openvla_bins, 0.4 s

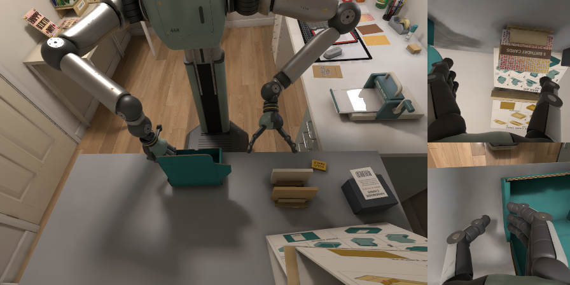R -203 76 903, 18 56 81, 98 -8 -16, 30, tips 0 -25 145, 23 23 146, 0 23 146, -23 23 146. L 220 30 824, -2 99 -14, 99 1 -10, 126, tips 0 85 139, 23 -83 141, 0 -84 141, -23 -84 141. Base. Camera 1666, -11 -56 -82

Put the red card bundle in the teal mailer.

130 135 139 128 128 128 62 128 128 128 128 128 128 128 128 128 128 128 128 173 140 131 96 129 131 255 128 128 128 128 128 128 128 128 128 128 128 128 128 128 128
